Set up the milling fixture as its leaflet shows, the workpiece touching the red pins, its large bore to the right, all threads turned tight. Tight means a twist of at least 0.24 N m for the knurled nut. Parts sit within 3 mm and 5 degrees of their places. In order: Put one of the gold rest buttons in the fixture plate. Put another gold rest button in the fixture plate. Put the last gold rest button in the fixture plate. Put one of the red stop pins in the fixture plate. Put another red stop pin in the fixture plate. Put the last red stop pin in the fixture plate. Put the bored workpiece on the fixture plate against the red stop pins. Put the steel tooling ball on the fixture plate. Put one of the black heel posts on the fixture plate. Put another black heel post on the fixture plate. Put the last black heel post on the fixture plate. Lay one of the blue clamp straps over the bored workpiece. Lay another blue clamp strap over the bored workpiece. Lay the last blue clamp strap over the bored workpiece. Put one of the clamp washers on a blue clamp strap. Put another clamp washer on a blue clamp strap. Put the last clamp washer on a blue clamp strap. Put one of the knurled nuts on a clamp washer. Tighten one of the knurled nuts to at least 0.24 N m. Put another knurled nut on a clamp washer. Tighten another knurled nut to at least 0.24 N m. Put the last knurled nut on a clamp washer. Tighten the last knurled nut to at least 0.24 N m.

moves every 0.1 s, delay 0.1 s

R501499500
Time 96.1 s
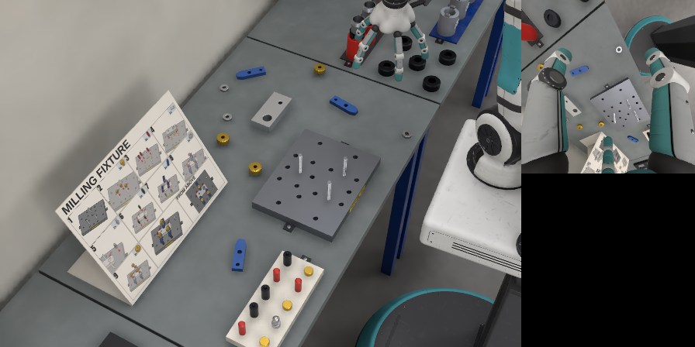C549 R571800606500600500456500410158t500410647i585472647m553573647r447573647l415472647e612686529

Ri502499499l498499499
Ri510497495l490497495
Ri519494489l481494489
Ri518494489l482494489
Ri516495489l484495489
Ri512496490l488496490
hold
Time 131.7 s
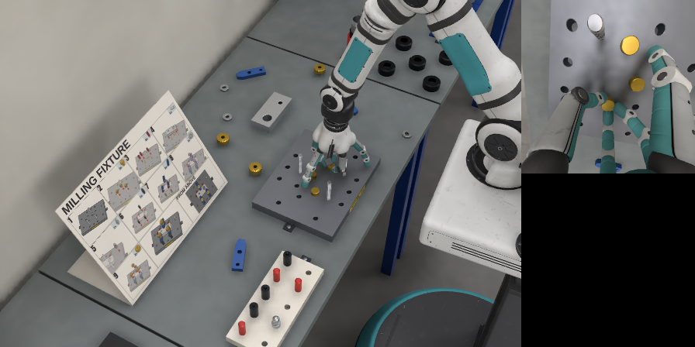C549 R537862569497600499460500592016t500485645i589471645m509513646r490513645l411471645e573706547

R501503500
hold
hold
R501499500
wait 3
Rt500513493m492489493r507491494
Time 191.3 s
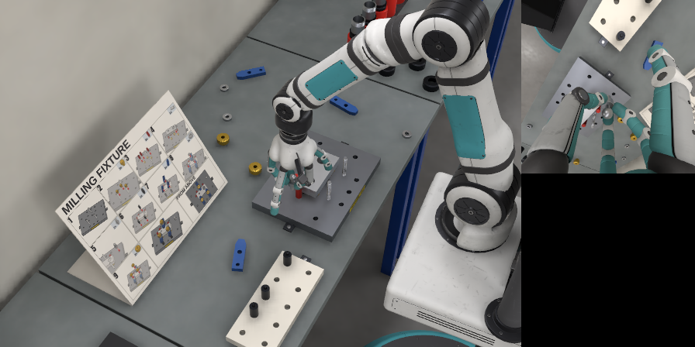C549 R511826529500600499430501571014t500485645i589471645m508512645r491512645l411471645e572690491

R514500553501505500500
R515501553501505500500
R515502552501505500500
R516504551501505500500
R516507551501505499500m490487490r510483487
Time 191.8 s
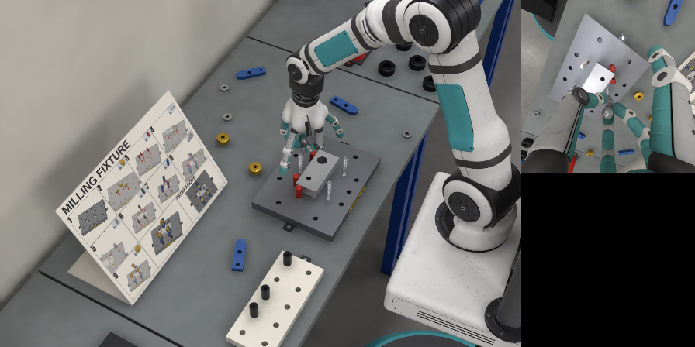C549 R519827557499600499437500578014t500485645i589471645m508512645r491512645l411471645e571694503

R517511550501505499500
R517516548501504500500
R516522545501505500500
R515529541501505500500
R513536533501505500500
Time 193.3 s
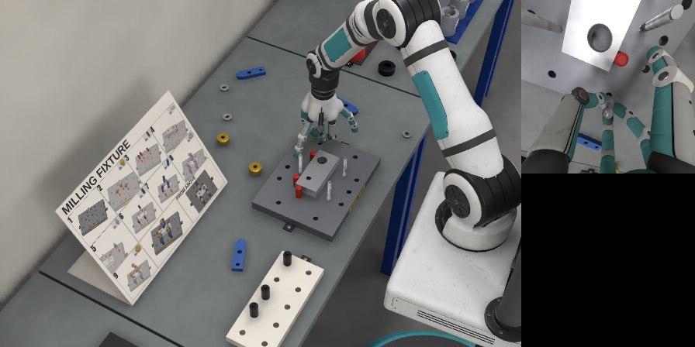C549 R531858593500600499451501587014t500485645i588472645m508512645r491512645l412472645e564718536

hold
hold
R500499498
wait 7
R500500500
R500502500
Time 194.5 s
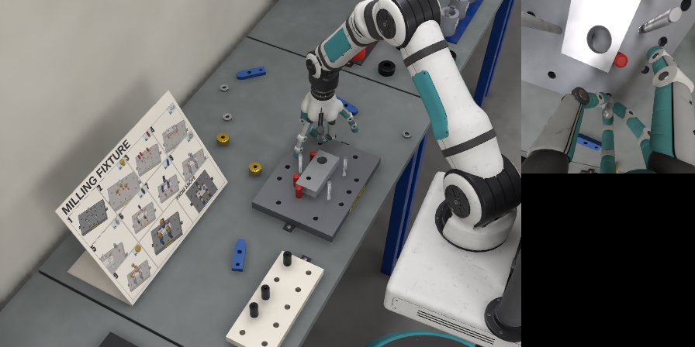C549 R531858593500600499451501587014t500485646i588472645m508512645r491512645l411471645e564718535

R500503499
R501503499
R501504499
R501504499
R500504499
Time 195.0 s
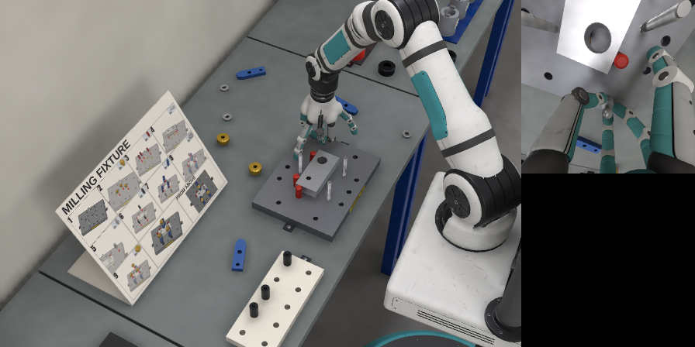C549 R531860593500600499451501587014t500485646i588472645m508512645r491512645l411471645e563719536

R501503499
R501503499
R501503499
R501504499
R501503499
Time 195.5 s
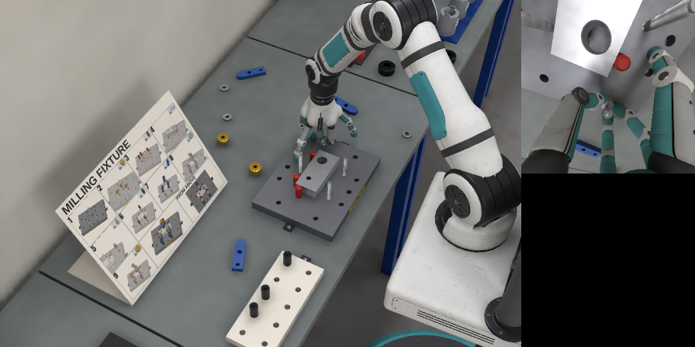C549 R531863593500600499451501587014t500485646i588472645m508512645r491512645l411471645e563721537

hold
Rt499517489m494490493r508486490
Rt499519487i501499500m492488492r509484489
Rt499521486m491487491r510483488
Rt500511494m495493496r505491495
Rt500499500i499501500m500500501r500500501
Rm500501500r500501500
Rt500499500m501501500r500501500
Rr499501499
Rt500499500i502499499m501501500l498499499
Rt500496500i503499499m503503500r497503500l497499499
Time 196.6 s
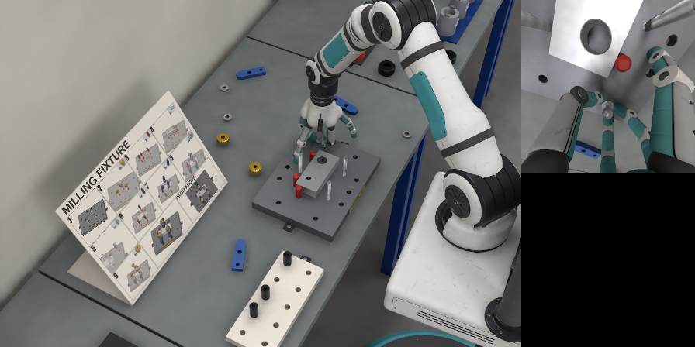C549 R531863593500600499451500587018t500483646i588472645m510514646r490514645l411471645e563721538

Rt500495500m503504500r497503500
Rt500495500m503504500r498502500
Rt500496500
R500497500t500497501r499501501
R500492499t500497501i522493485m502503501r499503501l479493485
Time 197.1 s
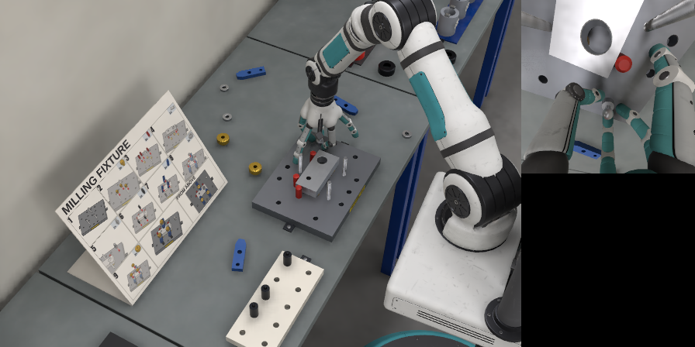C549 R531863593500600499451501587027t500478645i591471644m512517645r488516645l408470644e563721538

R500481499501500500500t500502500i520493487m499499500r501500500l481494487
R501469499501501500500t500506497i510496493m497496498r503497498l491497493
R499461492500503500500t500499500i507497494m501501500r500501500l493498494
R496461479500505500500t500498501m501502501r498502501
R492469466500506500500m502503502
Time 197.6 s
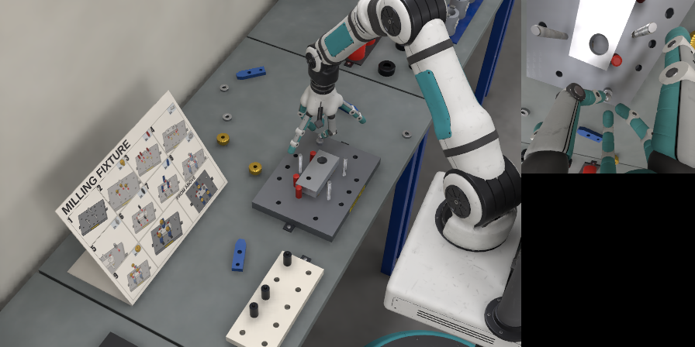C549 R530850590500600500454500589025t500479645i609464632m512517645r488516645l391465633e565714532

R490480456500506500500l498499498
R489490451499507500500
R488496450499507500500
R489499450500507500500
R489499451500507500500
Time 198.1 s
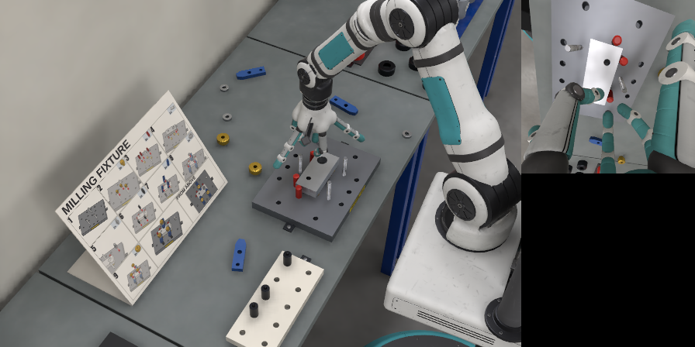C549 R524842566500600500465500594031t500477646i613463629m514519646r486519646l387463629e566702517

R489499450499506500500
R489500450499506501500
R489500450499507501500
R489499451499507500500
R489499451500507500500
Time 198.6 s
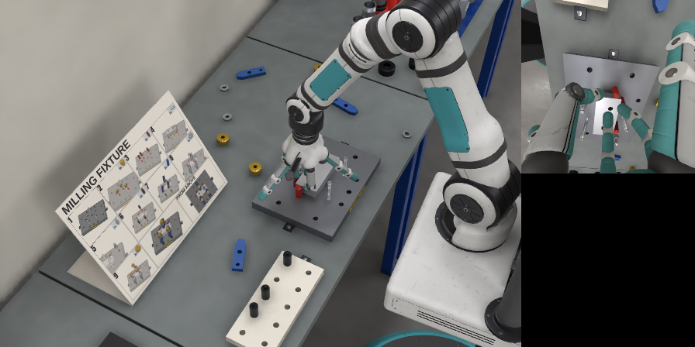C549 R517842539500600500478500597031t500477646i613463629m514519646r486519646l387463629e564697504

R488499451500506501500
R489500450499506501500
R489500451499507500500
R489503452499507500500
R490510453499506500500
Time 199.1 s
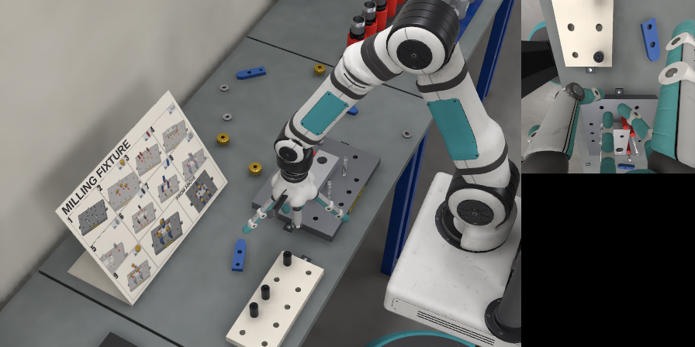C549 R510843512500600501490499600031t500477646i613463629m514519646r486519646l387463629e561694491

R492521463499506501500
R496532478499505501500
R499534491
R500526499
R501516501
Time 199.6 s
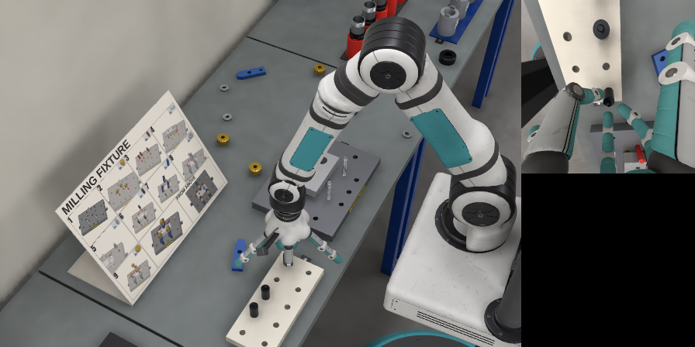C549 R507857498500600500498500600031t500477646i613463629m514519646r486519646l387463629e549700487

R502509500
R501504500
hold
hold
R501499501500501500500
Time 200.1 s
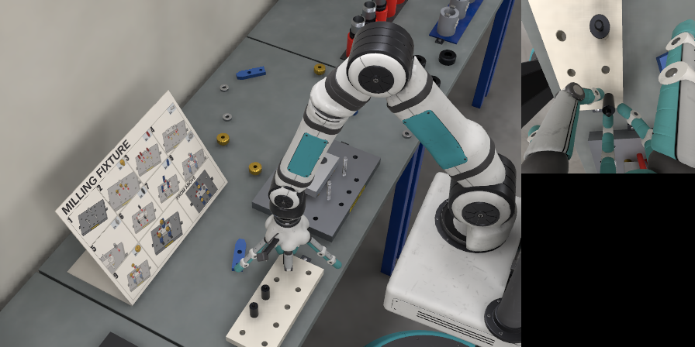C549 R507860498500600500498500600031t500477646i613463629m514519646r486519646l387463629e545704488

hold
hold
R502499501
R502499502t500501500m499499500r501499500
Rt500504500m497496500r503497500
Rt500508500m495493500r505494500
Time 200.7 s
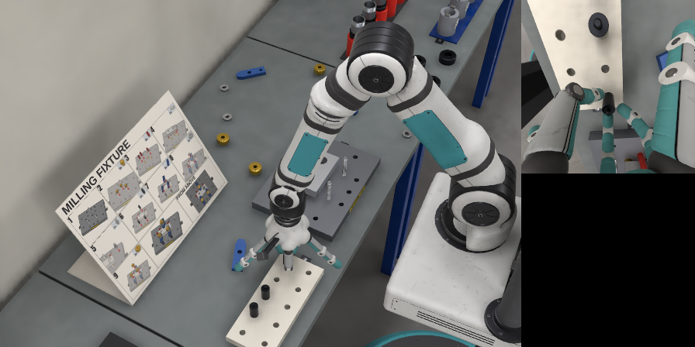C549 R507860498500600500499500600030t500477646i613463629m514519646r486519646l387463629e545704489

Rt500505500m497496500r503496500
Rt500504500m497495500r503496500
Rt500501500m500499500r500499500
Rt500508496i499501501m495493496r504494496l502500501
Rt500517490i496502504m490487490r509487491l504501504
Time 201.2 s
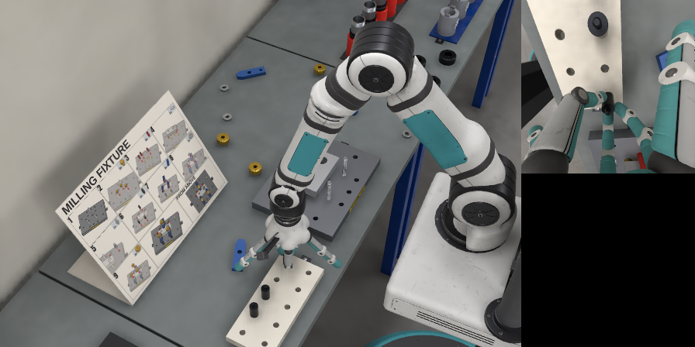C549 R507860499500600500499500600018t500483647i613463629m510514647r490514647l387463629e545704489

R501499501t500521486i493502506m488483487r512484488l507502506
R501494501i492502506m489484488r511486489l507503506
R502488501t500521486i493502506m488483488r511485489l507502505
R503481501500501500500i494502505m488483487l506502505
R506474503500502500500i494502504l506502504
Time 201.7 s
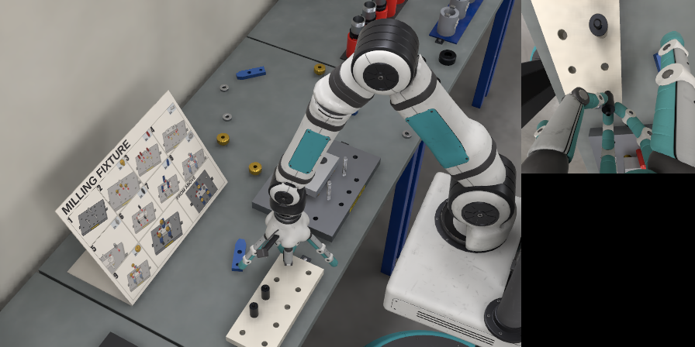C549 R507857499500600500499500600014t500485645i603466637m509512646r491512645l397466638e547702488

R517471511500504500500i496502503l506502504
R528473520500506500500i499501501l503501502
R536482527500507500500l503501502
R538491532500507500500
R537496536500507500500
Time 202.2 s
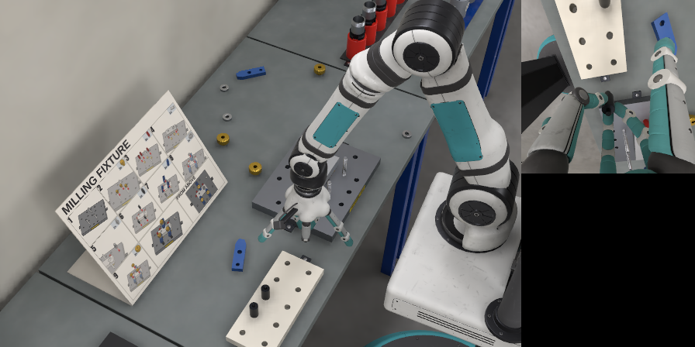C549 R520845508499600500509500600014t500485645i599468641m509512646r491512645l403468642e563693489

R534498539500507500500
R532500541500506499500
R529500543501506499500
R524503544501507499500
R520507542501507500500
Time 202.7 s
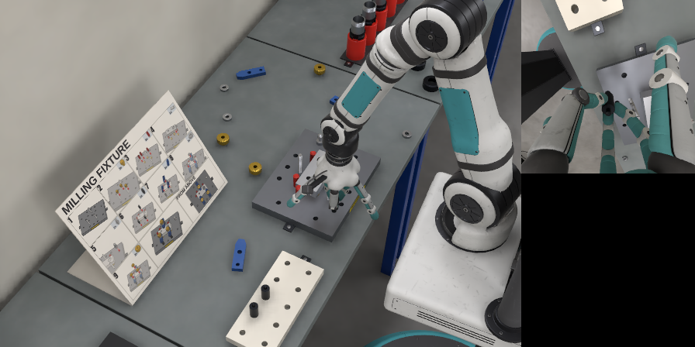C549 R537845529499600500521501598014t500485645i600468640m509512646r491512645l404469642e572692497

R513513530501505500500
R507515517501503499500
R503512506
R501507502
hold
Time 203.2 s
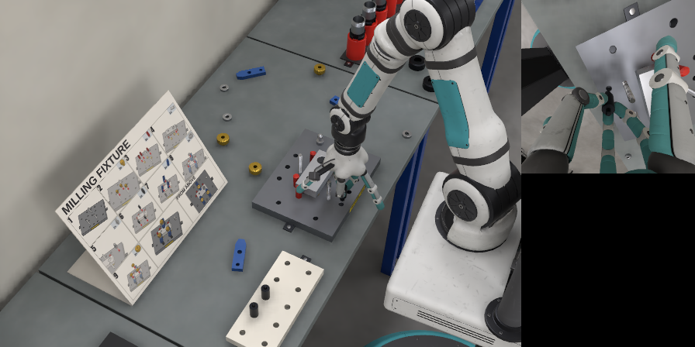C549 R542851540500600500528500596014t500485645i600468640m509512646r491512645l404469642e570696508

R500500500
hold
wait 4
R501499500500500501500
R501500500501500502500
R502502500
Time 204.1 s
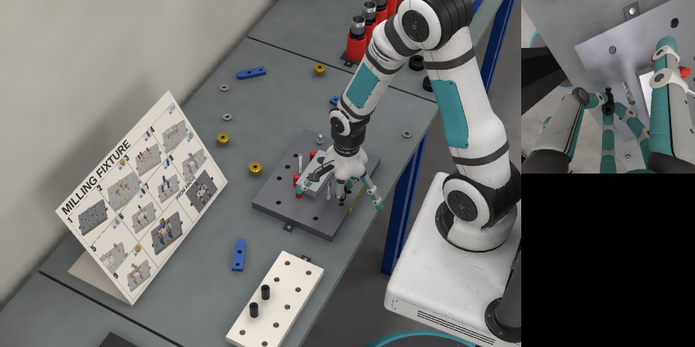C549 R542852541500600500528500596014t500485645i600468640m509512646r491512645l404469642e569696509

R502503500
R501504500
R500504500
R500504500
R501504500
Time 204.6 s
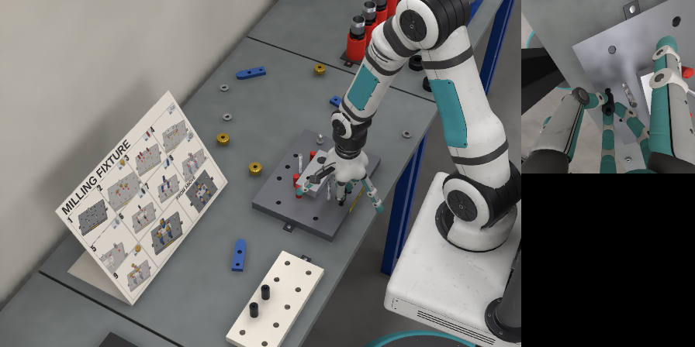C549 R542854541499600501528499596014t500485645i600468640m509512646r491512645l404469642e568697510

R501504500
R501504500
R501504500
R501504500
R501504500
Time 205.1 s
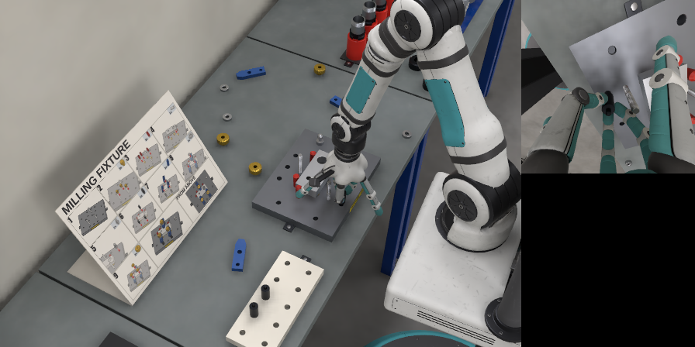C549 R542857541499600501528499596014t500485645i600468640m509512646r491512645l404469642e566699512

R501504499
R501504499
R501504500
R501503500
Rr512486489
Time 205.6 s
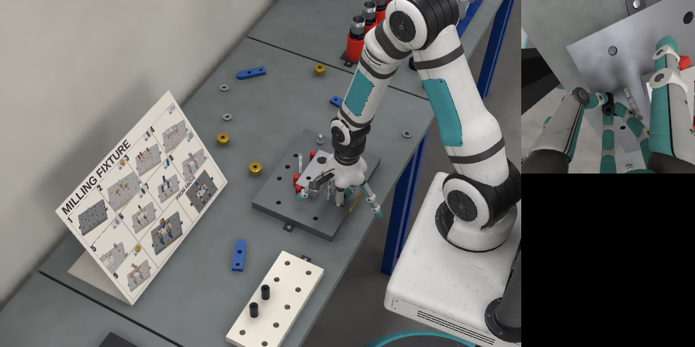C549 R542859541499600501528499596014t500485645i600468640m509512646r491512645l404469642e565701514

hold
hold
R501499500
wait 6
Rm487482486
Rt500515491m491487491r508490493
Rt500504498m497496498r502497498
Rt500499500m500501500r500501500
hold
Rt500499500m500501500r500501500
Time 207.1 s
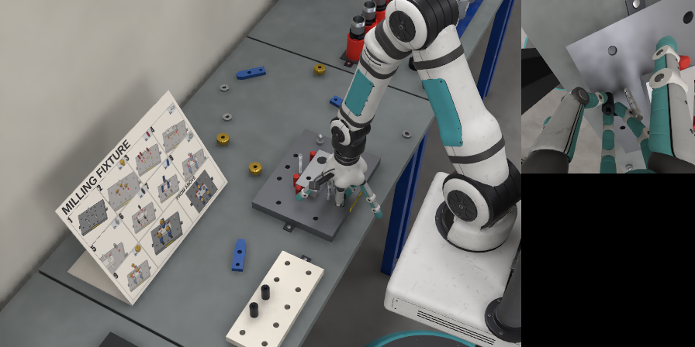C549 R542859541499600501528499596017t500484646i600468640m510514646r491513646l404469642e565701514

Rm500500499
Rt500497499m502502499r498503499
Rt500496499m503503499r497503499
Rr498503500
Rt500498501i505498496m502503501r498502501l494498496
R501498500t500498501l490497493
R501494500499500499500i510496492r499501501
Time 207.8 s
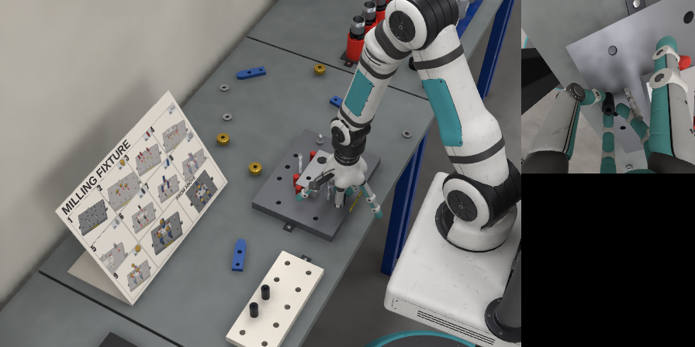C549 R542859541499600501528499596026t500479645i600468640m512517645r488517645l403468642e565701514

R501488499t500498501m501501501r498502501l492497493
R501475499499497499500l493498494
R500463496500493500500m501501500l493498494
R496458486500488500500i504499496
R490460476500484500500l497499497
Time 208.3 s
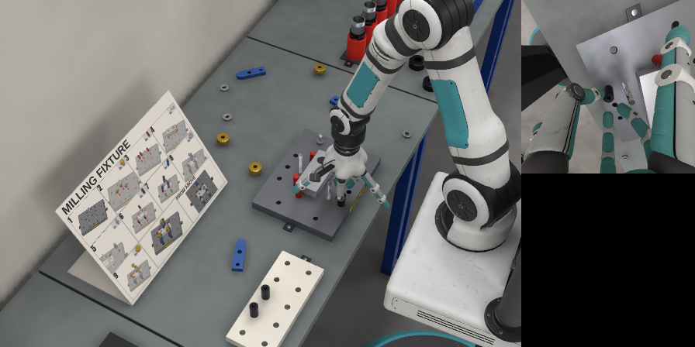C549 R541849540500600500523500597030t500477647i609464633m513519647r486519646l391464632e571695506

R485469466500483500500i504499496
R481479460499482500500i503499498
R478488457499482500500
R476494456499482500500i504499496
R474497456499482500500
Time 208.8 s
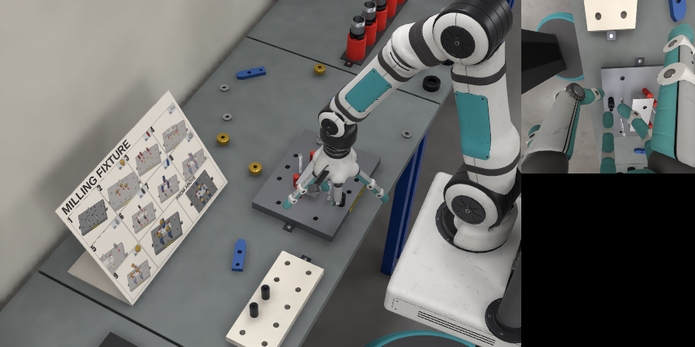C549 R532834522500600501491499600031t500477647i610464632m514519646r486519646l388464629e579688488

R473499457499482500500
R471500458499482500500
R469501459499482500500
R468502461499482501500
R467504462499482501500
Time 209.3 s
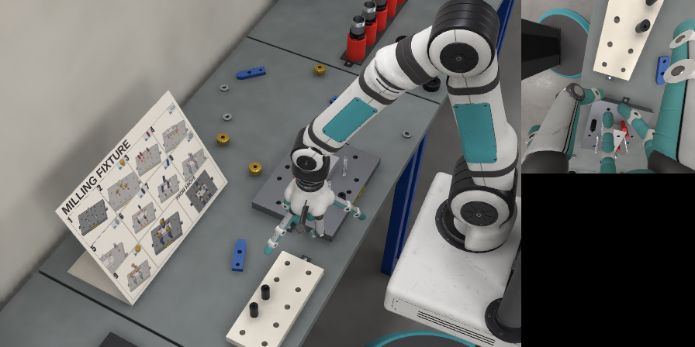C549 R517834499501600501458499591031t500477647i613463629m514519646r486519646l388463629e574688482

R466508463499482500500
R467514466499482500500
R469523471498483501500
R474532477498483501500
R485540486499485501500
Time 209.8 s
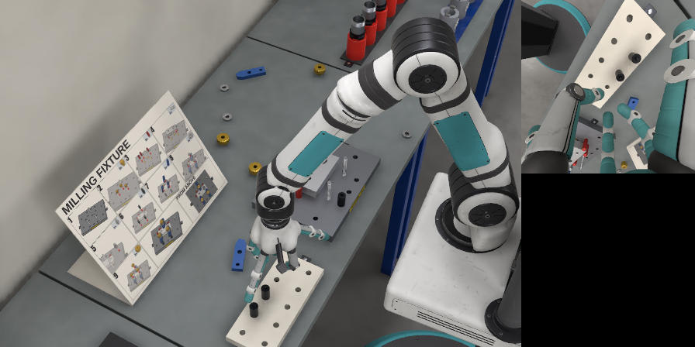C549 R499840480500600500431500572031t500477647i613463629m514519646r486519646l388463629e558694477

R493542494500489501500
R499534499
R501522500
R502512501
R501506501
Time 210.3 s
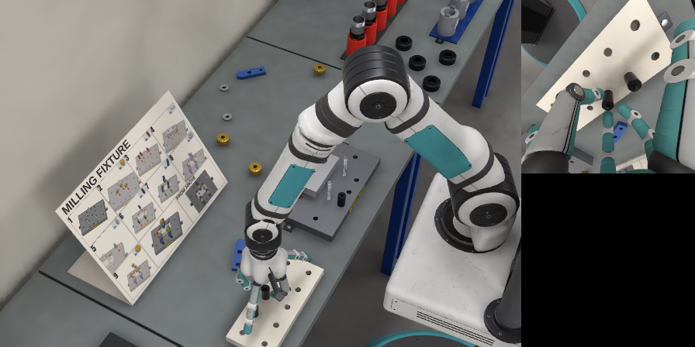C549 R494858476500600500420500560031t500477647i613463629m514519646r486519646l388463629e541705475

R501502501
hold
hold
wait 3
R502499501
hold
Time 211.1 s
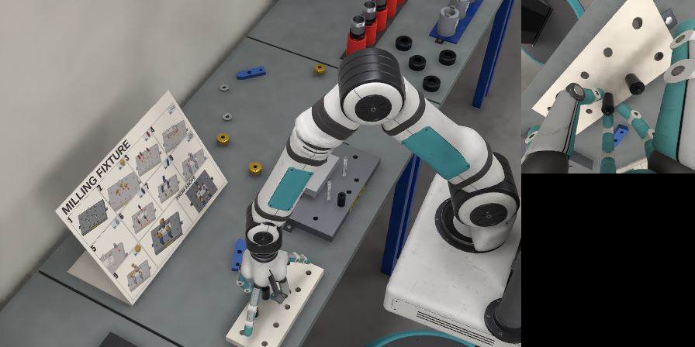C549 R494860476500600500420500560031t500477647i613463629m514519646r486519646l388463629e540706476

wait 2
R501499501
R501499502499499500500t500502500m499499500r501499500
Rt500505500m497496500r503496500
R501499501500500500500t500505500m495493500r505493500
Rt500505500m497496500r503496500
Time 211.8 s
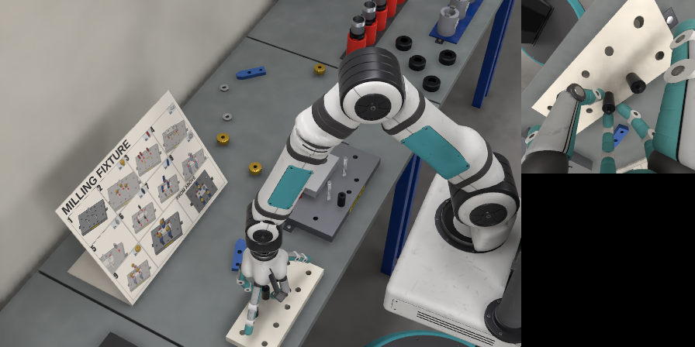C549 R494860476500600499419500559028t500479647i613463629m513518647r487518647l388463629e540706476

Rt500505500m497496500r503496500
Rt500501499m499499499r501499499
Rt500508495i497501503m495493496r505493496l503501503
Rt500514491i494502505m492488492r508489492l505502505
Rt500515491i494502505m492488492l506502505
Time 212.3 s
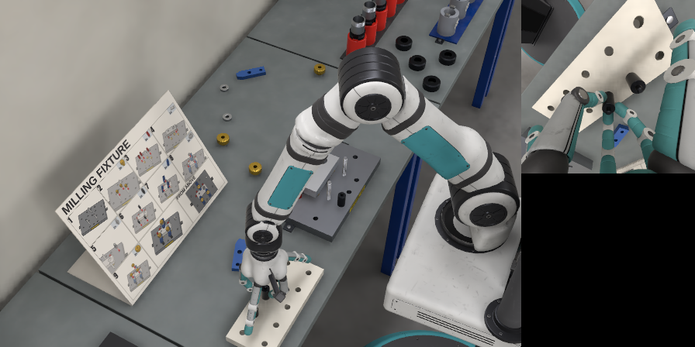C549 R494860476500600500420500559017t500483646i613463629m510514647r491513646l388464630e540706476

R502494501t500515491i494502505m491488491r508489492l506502505
R502488501i494502505m492488492r507490493l506502505
R502481501500498500500i494502505l506502505
R503474503500494500500i494502504l506502504
R507466511500489500500t500517490i494502504m491487491r509488492l506502504
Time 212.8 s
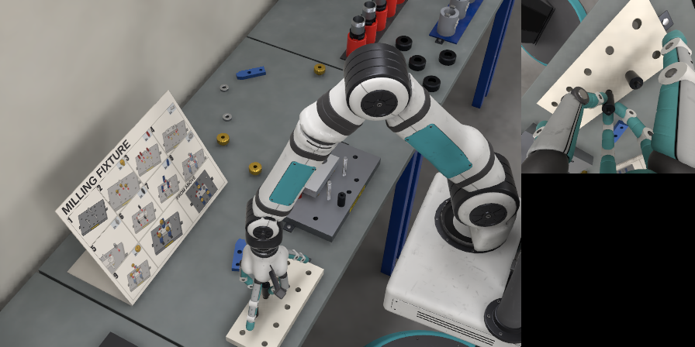C549 R494856477500600500419500558014t500484645i604466637m509513646r491512645l396466637e543704476

R514463519500485500500t500519488i493502504m489485489r510487490l505502503
R521469529500483500500t500521486i493502504m488484487r511485488l506502504
R525478536500483500500i493502504l506502503
R528487540500483499500i493502504r511485489
R529492542501482499500l503501501
